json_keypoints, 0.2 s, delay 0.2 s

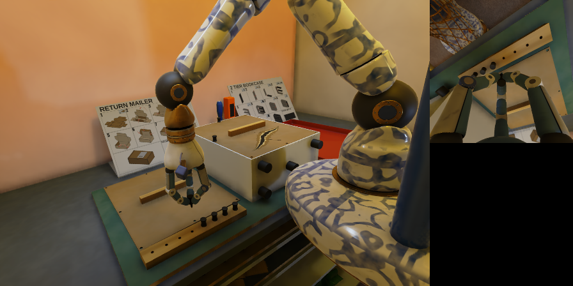R 302 347 118, 0 -2 -100, 88 47 -1, 7, tips 0 -11 145, 10 6 145, -10 6 145. Base. Camera -130 567 434, 76 -54 -35, -60 -80 -7
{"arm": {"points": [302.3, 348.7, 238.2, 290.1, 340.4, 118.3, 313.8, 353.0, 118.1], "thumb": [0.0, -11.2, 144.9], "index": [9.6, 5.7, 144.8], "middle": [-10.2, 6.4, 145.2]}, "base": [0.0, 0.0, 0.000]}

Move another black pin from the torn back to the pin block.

{"arm": {"points": [293.5, 359.3, 191.2, 285.1, 353.8, 71.3, 302.7, 363.2, 71.2], "thumb": [0.0, -0.1, 138.9], "index": [-5.4, -2.9, 135.2], "middle": [6.5, -1.2, 135.2]}, "base": [0.1, -0.1, 0.000]}
